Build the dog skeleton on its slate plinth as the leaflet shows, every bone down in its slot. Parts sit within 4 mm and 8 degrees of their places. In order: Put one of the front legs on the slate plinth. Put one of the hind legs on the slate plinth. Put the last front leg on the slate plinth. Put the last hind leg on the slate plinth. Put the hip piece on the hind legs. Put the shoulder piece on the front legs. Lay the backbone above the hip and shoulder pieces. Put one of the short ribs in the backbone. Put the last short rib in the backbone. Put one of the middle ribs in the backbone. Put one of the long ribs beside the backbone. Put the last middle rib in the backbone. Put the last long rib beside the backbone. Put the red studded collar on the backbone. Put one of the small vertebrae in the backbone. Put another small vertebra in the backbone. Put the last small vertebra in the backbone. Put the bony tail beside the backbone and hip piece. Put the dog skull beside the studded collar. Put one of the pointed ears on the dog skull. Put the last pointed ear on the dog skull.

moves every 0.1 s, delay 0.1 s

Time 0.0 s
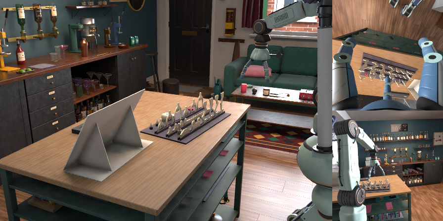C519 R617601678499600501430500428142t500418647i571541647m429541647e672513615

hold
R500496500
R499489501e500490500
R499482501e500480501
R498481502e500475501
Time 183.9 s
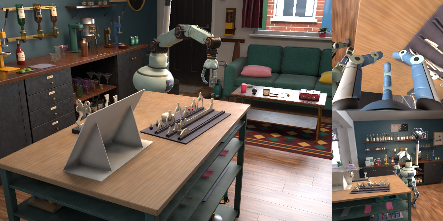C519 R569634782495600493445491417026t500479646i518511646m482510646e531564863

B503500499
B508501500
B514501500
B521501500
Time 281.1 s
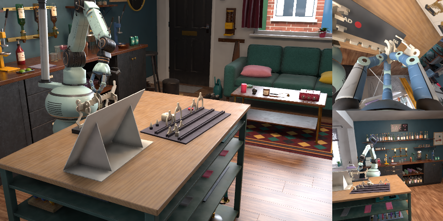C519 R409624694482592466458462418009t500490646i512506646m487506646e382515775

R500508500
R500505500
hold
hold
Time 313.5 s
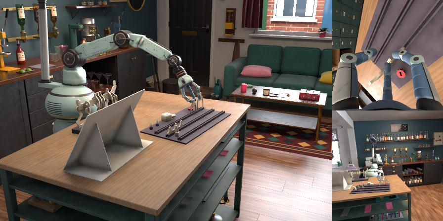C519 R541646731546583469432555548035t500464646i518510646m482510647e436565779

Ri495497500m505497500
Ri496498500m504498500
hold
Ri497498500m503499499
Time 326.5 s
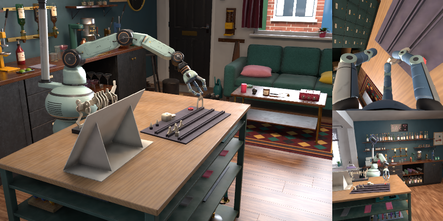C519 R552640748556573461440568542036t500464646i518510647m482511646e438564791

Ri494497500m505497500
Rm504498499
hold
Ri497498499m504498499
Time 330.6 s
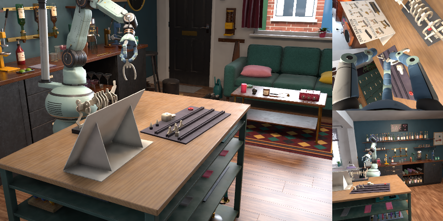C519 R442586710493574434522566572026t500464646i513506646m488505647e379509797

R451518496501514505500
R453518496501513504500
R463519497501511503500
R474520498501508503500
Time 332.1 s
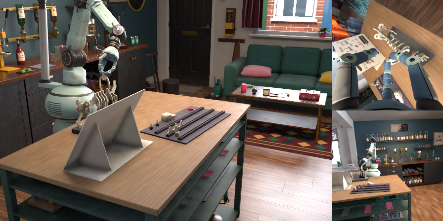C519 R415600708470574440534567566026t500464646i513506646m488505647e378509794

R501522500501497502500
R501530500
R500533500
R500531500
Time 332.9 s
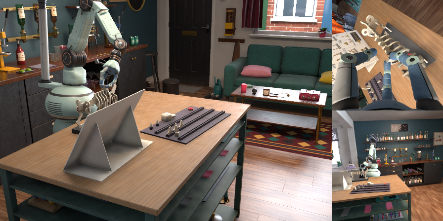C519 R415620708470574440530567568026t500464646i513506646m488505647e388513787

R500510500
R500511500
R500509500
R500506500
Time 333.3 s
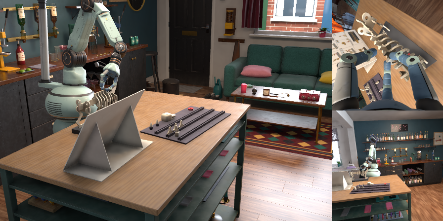C519 R415624708470574440530567568026t500464646i513506646m488505647e390515786

hold
hold
hold
Rt500502500i505503499m495503499
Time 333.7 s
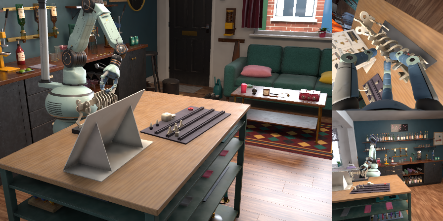C519 R415625708470574440529567568026t500464646i513506646m488505646e391515785

hold
hold
Ri505503499m495503499
Ri506504500m495504500
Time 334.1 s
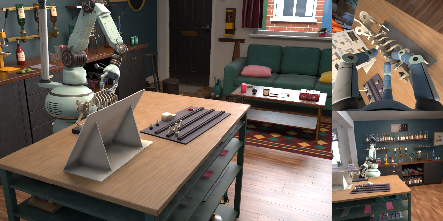C519 R415625708470574440530567568031t500466646i517509645m484508645e391515785

Ri507505501m494505500
Ri508505501m493505501
Ri508505501m492505501
Ri506504501m492505501
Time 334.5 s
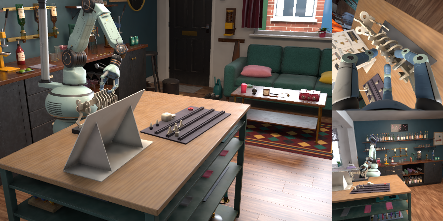C519 R415625708470574440530567568045t500466646i526514646m476514646e391515785

Rm495503501
hold
hold
hold
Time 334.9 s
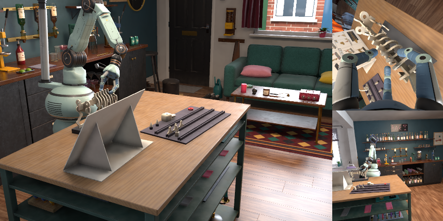C519 R415625708470574440530567568051t500466646i529517646m471516647e391515785

hold
hold
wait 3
R500496500
R501491500
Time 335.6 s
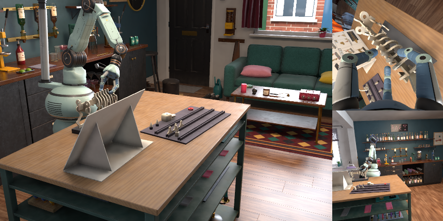C519 R415625708470574440529567568051t500466646i529517646m471516647e390515786

R502485501
R505481502500499500500
R515481503501496500500
R527484505503492501500
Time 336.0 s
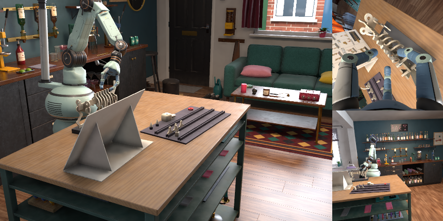C519 R416619708471574440529567568051t500466646i529517646m471516647e388513788

R539490508504489501500
R548495510505487500500
R550498511505486500500
R551498511505485500500
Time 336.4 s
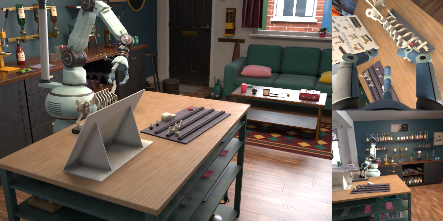C519 R435614712481578440516563576051t500466646i529517646m471516647e391515790

R550501511506485501500
R550504513506486501500
R548509514506486502500
R547514516507485502500
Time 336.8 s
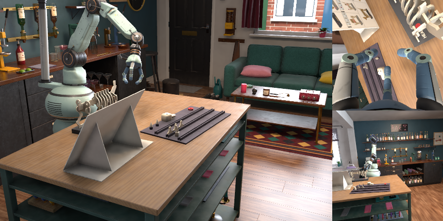C519 R454615717490582443500557582051t500466646i529517646m471516647e397518790

R546517517507485502500
R545517517506485502500
R546517518505485501500
R546516518505485500500
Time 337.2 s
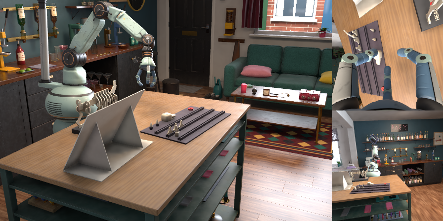C519 R478622725500587451476548585051t500466646i529517646m471516647e411527788

R546516518505485500500
R546516517505485500500
R545518516504486499500
R544521516503486498500
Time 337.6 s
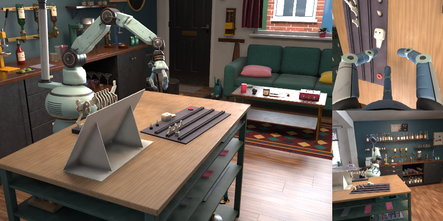C519 R496628732508590457460542581051t500466646i529517646m471516647e418534788

R543524517503486497500
R542525516503487497500
R543527517503487497500
R543528517502487497500
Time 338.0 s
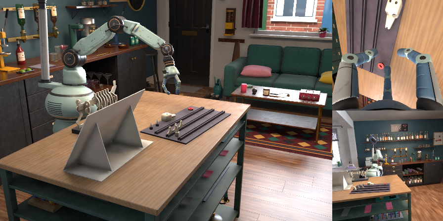C519 R517639740519592465443539572051t500466646i529517646m471516647e431550787

R542528516502487497500
R539528515502487497500
R532527512502489497500
R524524508502492498500
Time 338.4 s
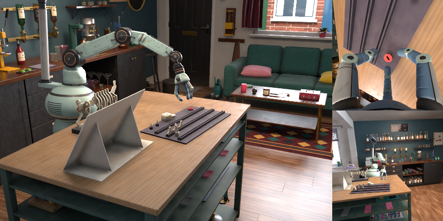C519 R535651748528592472432539562051t500466646i529517646m471516647e439568787

R514519504
R506513501
R501506500500500499500
R500501500
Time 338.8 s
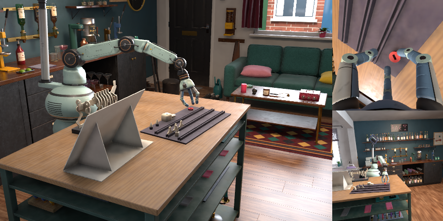C519 R540658749530592475429539558051t500466646i529517646m471516647e441575786

hold
hold
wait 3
R500503500
R500507500499499500500
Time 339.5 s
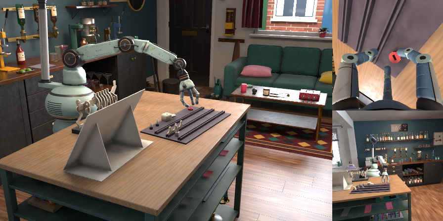C519 R540658749531592475429540558051t500466646i529517646m471516647e441575786

R500511500
R500512500
R500510500
R500506500
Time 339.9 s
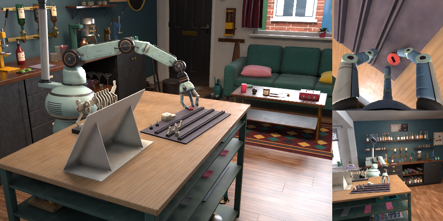C519 R540663749531592474429540557051t500466646i529517646m471516647e442577786

hold
hold
Ri494497500m502499500
Rm506497500
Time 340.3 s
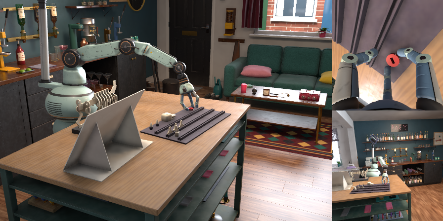C519 R540664749531592474429540557050t500466646i528517647m471516647e442578786

Ri494496500m505498501
Ri496497500
hold
Ri496498500
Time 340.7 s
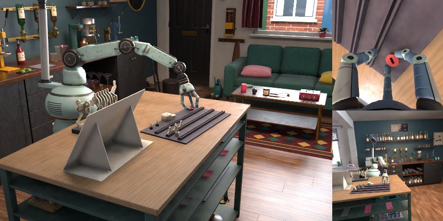C519 R540664749531592474429540557043t500466646i523513647m475514648e442578786

Ri495498499
Ri493498499
hold
Ri493500498
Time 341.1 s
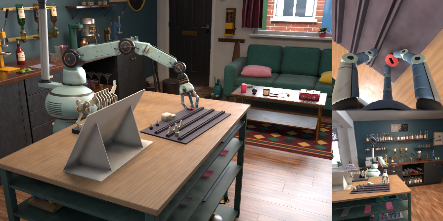C519 R540664749531592474429540557042t500466646i521511647m475514648e442578786

Ri495501498
hold
hold
R500497500
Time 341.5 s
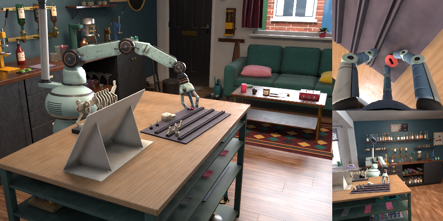C519 R540664749531592474429540557042t500466646i520512646m473514648e442578786

R500492500
R500485500
R499479501500501500500
R495474504500502500500
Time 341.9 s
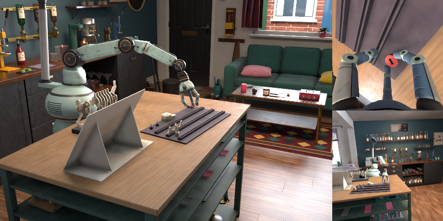C519 R540659749531592474429540558042t500466646i519512646m473514648e441576786

R488472508500504500500
R478472514500507500500
R470473519500509500500
R465475522500511500500
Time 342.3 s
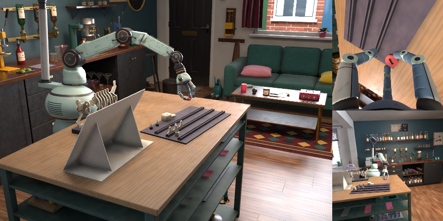C519 R532646755529591471435541564042t500466646i519512646m473514648e435557792

R462476524500512501500
R461476524500512501500
R461476525500512501500
R461476524500513501500
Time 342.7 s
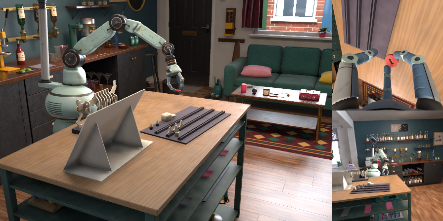C519 R515636765524591467447541575042t500466646i519512646m473515648e424539800

R463476523500512501500
R463476523500512501500
R463476524500512501500
R463477524500512501500
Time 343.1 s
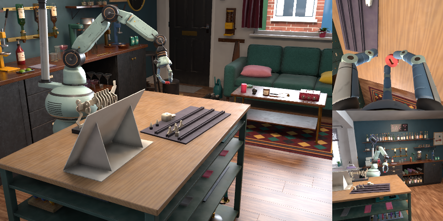C519 R500627774519591463460541582042t500466646i519512646m473515648e415529805

R463477524500513500500
R462477524501513500500
R462475524501513501500
R462475524500512501500
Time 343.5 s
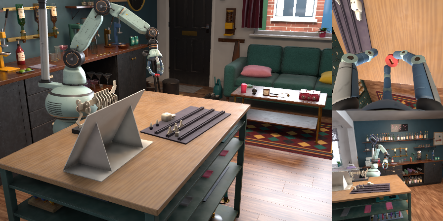C519 R482616785511591461478541589042t500466646i519512646m473515648e398517812

R462476524500512501500
R464478523500512501500
R469480520500511501500
R477485515500508501500
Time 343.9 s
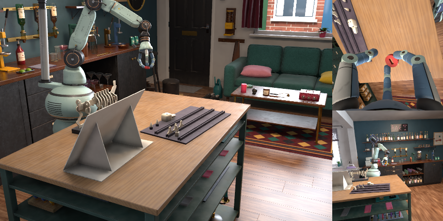C519 R466606795505591459493541591042t500466646i519512646m473515648e385512815

R486491509501505501500
R494496504
hold
hold
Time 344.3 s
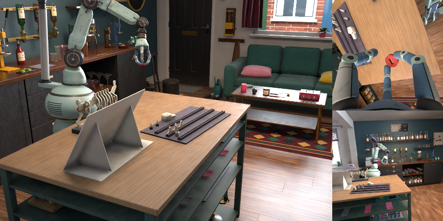C519 R462604797503592460496540592042t500466646i519512646m473515648e382510815

hold
hold
B498500500
B490500500
B478500500
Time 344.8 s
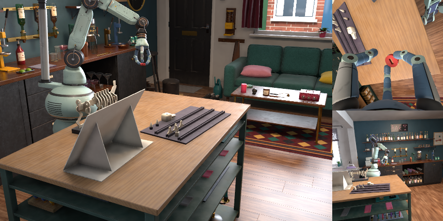C519 R462604797502592460496540592042t500466646i519512646m473515648e382510815

B466500501
R498499496 B456500501
B447499501
B441499501
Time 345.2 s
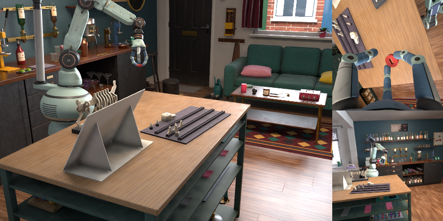C519 R455604783502592460496540592042t500466646i519512646m473515648e374511798

B436500501
B434500501
B434500501
B436499501
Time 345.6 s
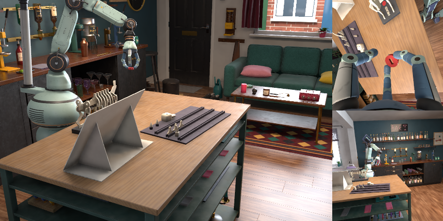C519 R444604762502592460496540592042t500466646i519512646m473515648e364511779

B441499501
B447500501
B455500500
B465500500
